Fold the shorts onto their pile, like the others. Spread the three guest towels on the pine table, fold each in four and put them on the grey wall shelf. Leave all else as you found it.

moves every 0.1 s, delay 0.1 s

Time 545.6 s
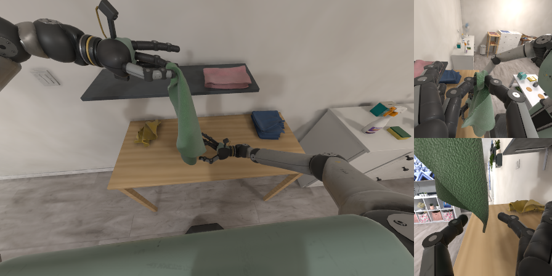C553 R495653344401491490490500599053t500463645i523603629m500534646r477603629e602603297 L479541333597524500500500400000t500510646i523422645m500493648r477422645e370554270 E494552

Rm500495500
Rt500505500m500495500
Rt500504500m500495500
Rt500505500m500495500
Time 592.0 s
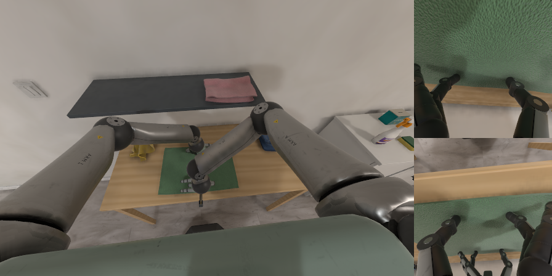C553 R494687313495595531401499489083t500449645i523603629m500550647r477601631e548573323 L488687367496591541401501489083t500552645i523397629m500451646r477398629e436577309 E494552

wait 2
R500502499t500503500m500497500r500502498 Lt500495500m500504501
R500503499t500505500m500495500 Lt500494500m500506500
hold
Rm500495500
Rm500495500 Lm500506500
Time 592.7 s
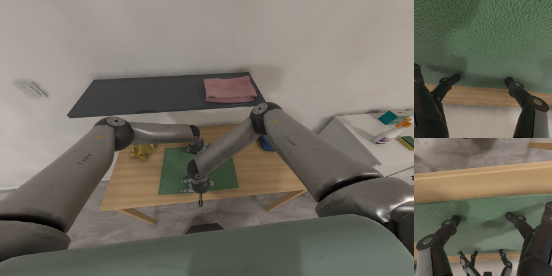C553 R494687313496595531401499489081t500449645i523603629m500548646r477600632e547574323 L488687367497591541401501489079t500549645i523397629m500452646r477398629e436577309 E494552

Rm500495500 Lm500506501
Rt500500501m500494500 Lt500502500m500506501
Lm500506501
Rm500494500
Rt500501500m500494500
Lm500505500
Rm500495501
Rm500495500 Lm500505500
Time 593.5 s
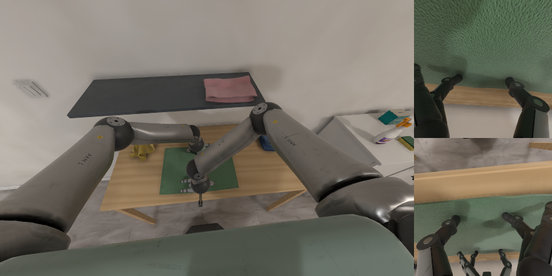C553 R494687313496595531401499488075t500449645i523603629m500542646r477600632e547574323 L488687367497591541401501489077t500550645i523397629m500456646r477398629e436576309 E494552

Lm500506500
Rm500495500
Rm500495500
Lm500506501
Rm500495500
hold
Rm500495500
hold
Rm500495500 Lm500505500
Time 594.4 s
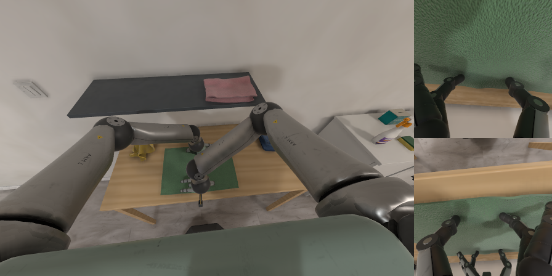C553 R494687313495595531401499488070t500449645i523603629m500537646r477600632e547574323 L488687367497591541401502489074t500551645i523397629m500459647r477398629e436576309 E494552

hold
Rm500495500
Lm500505500
hold
Rm500496500 Lm500505500
Rm500495500
Lm500505500
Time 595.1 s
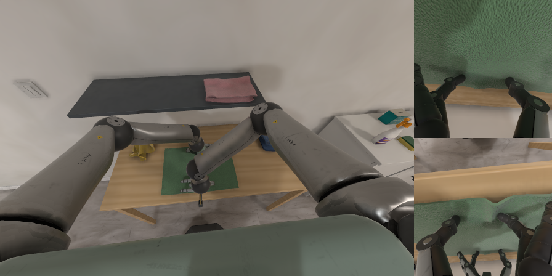C553 R494687313495595531401499488066t500449645i523603629m500533646r477600632e547574323 L488687367497591541401501489072t500550645i523397629m500461646r477398629e436576309 E494552

hold
Rm500496500
Rm500496500 Lm500505500
Rm500496500
Rm500496500
Rm500496500 Lm500505500
Rm500496500
Rm500496500
Rm500496500
Rm500496500 Lm500505501
Rm500496500
Rm500496500
Rm500496500 L498504499m500505500
Rm500496500
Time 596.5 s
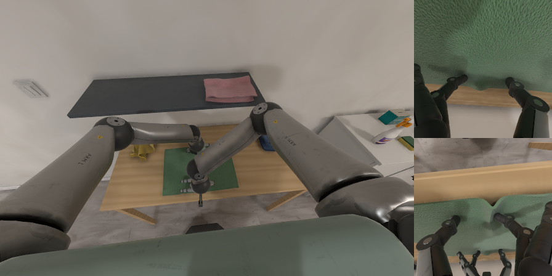C553 R494687313495595531401499489061t500449645i523603629m500527646r477600631e547573323 L488687367497591541401502489068t500551645i523397629m500464647r477398629e436576309 E494552

Lm500505500
Rm500496500
hold
Rm500496500 Lm500505500
Rm500496500 Lt500497500m500501500
R501501499 L498502498t500486500i500503503m500516497r500502502
Rm500496500 L498501498t500475498i500506505m500531491r500506505
R501501499m500496500 L499501499t500469495i500506505m500540484
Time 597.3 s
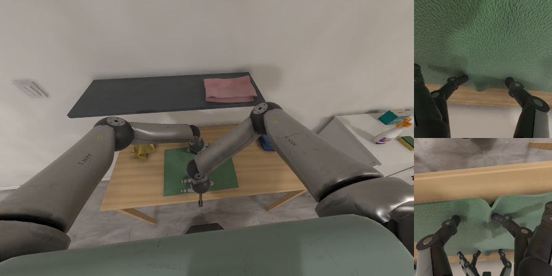C553 R494687313495595531401499488057t500449645i523603629m500523646r477600631e548573323 L488687367497591541401501489064t500549645i523397629m500467646r477398629e436576309 E494552

Lt500470493i500506505m500533485r500506505
Rm500496500 Lt500474493i500506505m500523491r500506505
Rm500496500 Lt500479494i500506505m500515496r500507505
Lt500479494i500507505m500516495r500507505
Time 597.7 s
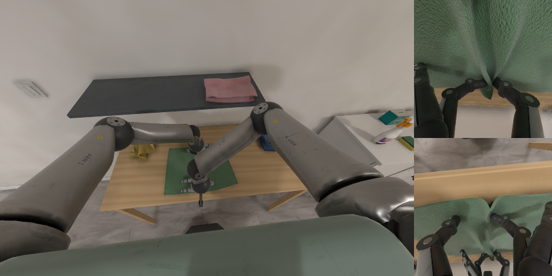C553 R494687312495595531401499489053t500449645i523603629m500520646r477600631e548573323 L488687367496591540401501489007t500524642i523404635m500500635r477405635e436576309 E494552

Rm500496500 Lt500478492m500518492r500507504
Rm500496500 Lt500477491m500519490r500507504
Rm500496500 Lt500476490i500505503m500520489r500506503
Rm500496500 Li500506504r500506503
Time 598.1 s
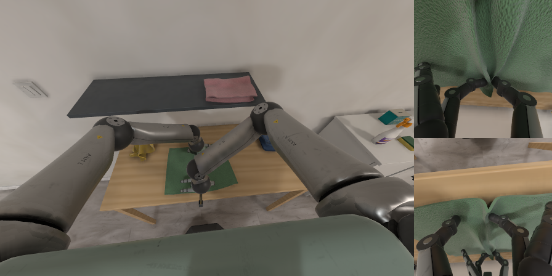C553 R494687313495595531401499489050t500449645i523603629m500517646r477600631e548573323 L488687367497591540401501489005t500524644i523408637m500501639r477413641e436576309 E494552

Rm500496500 Lt500475490i500506504m500521488r500506503
Rm500496500 Li500507504r500505502
Rm500496500 Li500506504r500504502
Rm500496500
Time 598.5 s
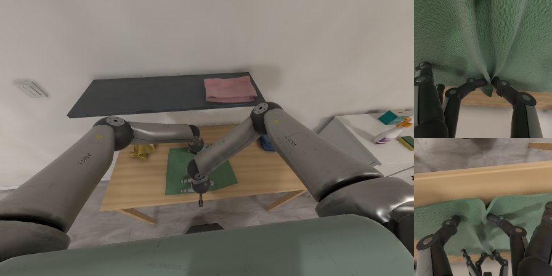C553 R494687313495595531401499489046t500449645i523603629m500513646r477601631e548573323 L488687367497591540401502489005t500523644i523409639m500501639r477421644e436576309 E494552

Rm500496500 Li500506504
Rm500495500 Lt500475489i500505503m500522487
Li500504502
Rm500495500
Rm500495500 Li500506503
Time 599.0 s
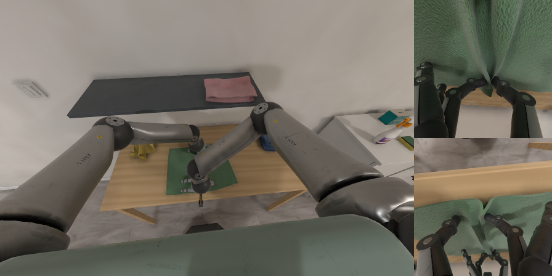C553 R494687313495595531401499489043t500449645i523603629m500510646r477601631e548573323 L488687367497591540401502489005t500523644i523410639m500501639r477422645e436576309 E494552

Rm500495500 Li500507504
Rm500495500
Rm500495500 Li500507504
Rt500505500m500497498
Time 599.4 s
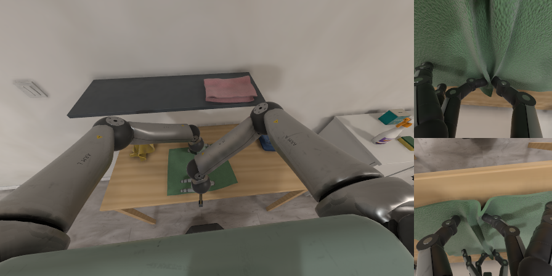C553 R494687313495595531401499489037t500449645i523603629m500504647r477601631e548573323 L488687367497591540401502489005t500523644i523410639m500501639r477422645e436576309 E494552

Rt500517499i500496503m500483490r500499500
Rt500528497i500494505m500472481r500497503
Rt500531495i500494505m500469477r500494505 Li500507504
Rt500527494i500494505m500477484r500494505
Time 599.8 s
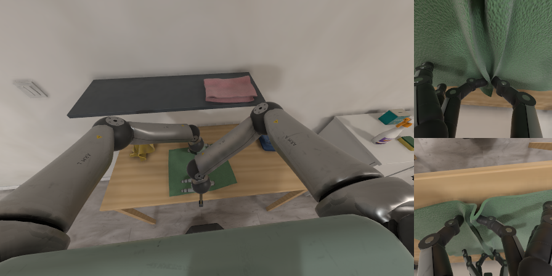C553 R494687313496595531401499489013t500459644i523600632m500490639r477598633e548573323 L488687367497591540401502489005t500523644i523411639m500501639r477422645e436576309 E494552

Rt500524494i500494505m500483488r500494505
Ri500493505r500495504
Rt500524494i500493504
Ri500493504r500498501
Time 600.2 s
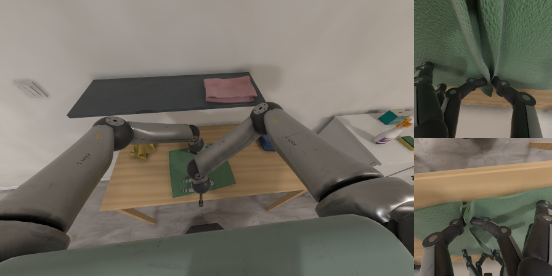C553 R494687313496595531401499489002t500465644i523593637m500485637r477591638e548573323 L488687367497591540401502489005t500523644i523411639m500501639r477422645e436576309 E494552

R500499498i500493504m500483487r500499501
Ri500493504r500498501
Rt500524493i500493504r500497502
R500500499i500493504
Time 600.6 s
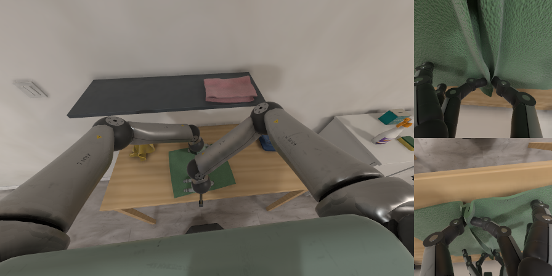C553 R494687312495595531401498489002t500465644i523586641m500485637r477588640e548573323 L488687367498591540401502489005t500523644i523411639m500501639r477422645e436576309 E494552

Rr500497501
Rr500499500
Rr500499500
Rr500496502
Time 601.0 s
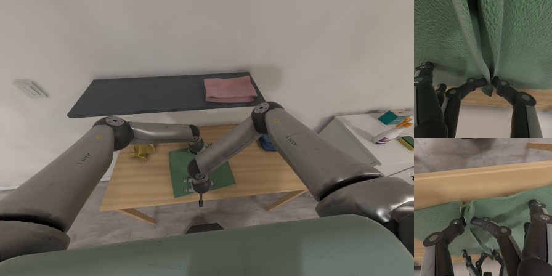C553 R494687312494595531401498489002t500465644i523584642m500485637r477585642e548573323 L488687367497591540401502489005t500523644i523411639m500501639r477422645e436576309 E494552

hold
Rr500495502
hold
Rr500497501
Rr500498501
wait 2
R501497499 L499498499501500501500
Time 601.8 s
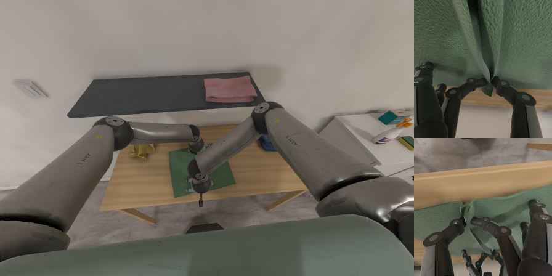C553 R494687312494595530401498489002t500465644i523584642m500485637r477578645e549573323 L488687367497591540401502489005t500523644i523411639m500501639r477422645e436576309 E494552

R501492499 L499493499502500501500
R500486499500500498500 L499486499504499502500i500507504
R500481499 L499480499505499502500i500506503e499488503
R500477498i500499500 L500476499505500501500e498484504
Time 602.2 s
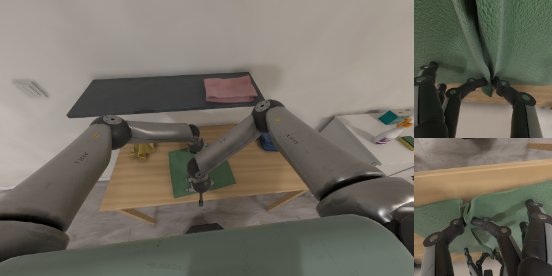C553 R494683312496595530401499488002t500466644i523580644m500485637r477578645e548571323 L488684366496590543401501489004t500523644i523417643m500501639r477422645e434575309 E494552

R501474498501500500500i500499500 L501473499505500501500i500503501e497486503
R504473497502500500500i500499500 L504473499505500501500i500502501
R506473498i500498500 L507473499506500501500
R509474498e505480502 L508473498506500501500
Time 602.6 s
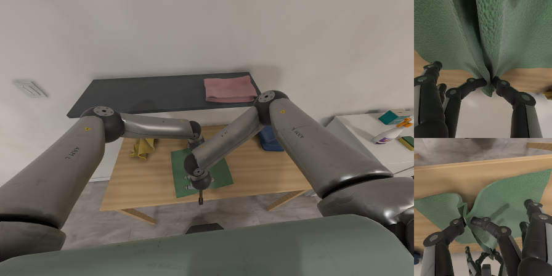C553 R495673312496595532401499488002t500466644i523579645m500485637r477578645e549564325 L489673366495587550401501489004t500523644i523422645m500501639r477422645e432568310 E494552

R510474497502501500500e503478503 L510474498505500501500
R510474497e500472502 L511474499505500501500t500475489
R511475497501500499500e500470501 L511475499505500501500
R513475498e506473501 L513475499504500501500
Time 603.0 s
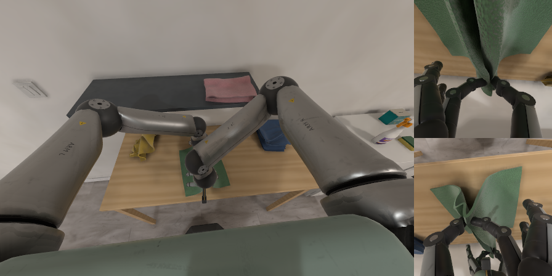C553 R499661312495594534401499489002t500466644i523577645m500485637r477578645e550554326 L493661366494583556401500489004t500523644i523422645m500501640r477422645e434563311 E494552

R515475498501500500500e511474500 L515476499504500501500
R517477498e513472499 L516478500504500501500
R518478498e512469497 L518478500504500501500
R518480499e513474496 L519480501503500501500
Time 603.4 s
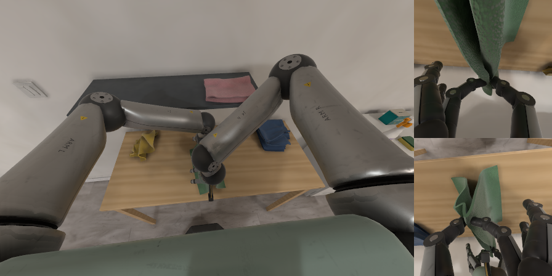C553 R506651311495594535401500488002t500466644i523577645m500485637r477578645e554541326 L499651366494579561401500489004t500522644i523422645m500501640r477422645e439559312 E494552

R520483498 L520482501503500500500
R521485499 L521485501
R522487500 L522487502502500500500
R522490500 L521489502
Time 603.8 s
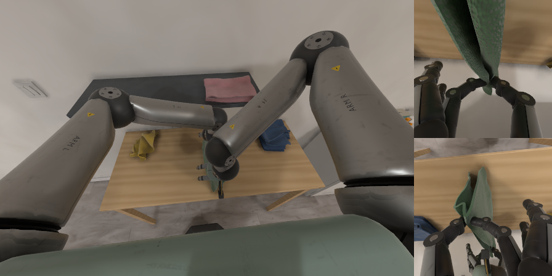C553 R514643312495594535401500488002t500466644i523577645m500485637r477578645e562532325 L508643366493577564401501489004t500522644i523422645m500501640r477422645e446556313 E494552

R520492500 L520492502
R515494499 L515495502501500501500
R511496499 L509497501e514497498
L504498500
